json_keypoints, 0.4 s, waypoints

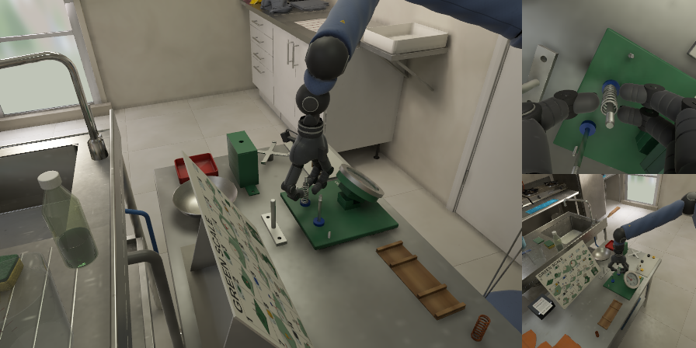R 802 -314 53, 3 0 -100, -91 -42 -3, 22, tips 0 -23 158, 15 21 160, -15 21 160. Base. Camera 1149 415 650, -25 -79 -55, -95 32 -3
{"arm": {"points": [797.8, -313.7, 173.3, 820.6, -305.2, 54.0, 782.9, -322.5, 52.8], "thumb": [0.0, -22.9, 158.3], "index": [15.2, 21.0, 160.0], "middle": [-15.2, 21.3, 159.8]}, "base": [0.0, 0.0, 0.000]}

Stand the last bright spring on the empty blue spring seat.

{"arm": {"points": [773.2, -344.6, 238.4, 795.6, -336.7, 118.7, 755.5, -353.8, 118.0], "thumb": [0.0, -23.3, 158.4], "index": [15.2, 21.7, 159.9], "middle": [-15.2, 22.2, 159.8]}, "base": [0.1, 0.0, 0.000]}
